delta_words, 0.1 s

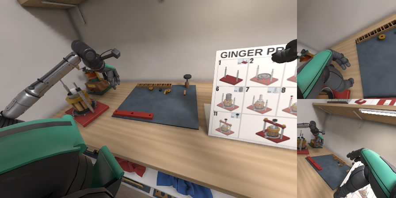R 191 93 99, -48 77 42, -13 -54 83, 96, tips 15 -12 123, 21 106 124, 4 106 125, -13 107 122, -28 104 102. L -219 217 484, -3 100 3, -1 3 -100, 32, tips 15 -23 124, 24 -70 126, 6 -70 125, -10 -40 66, -22 -39 59. Base. Head 46 26. Camera 365, -10 57 81, 99 17 0

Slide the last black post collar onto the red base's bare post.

R right 0 L right 49 down 18 away 20 tipnear 1 ccw 6t500500500i500500500m500500500r500500499l500501500 E499500
